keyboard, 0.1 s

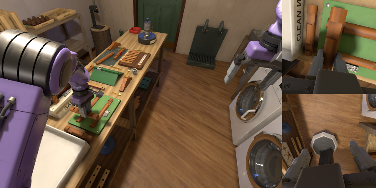R 341 281 319, 0 100 0, 95 0 -32, 94. L -277 544 384, -7 98 -20, 34 21 92, 27. Base. Camera 1488, 0 73 69, 100 0 0

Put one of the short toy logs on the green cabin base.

L> f5 w1 k2 j1 x9
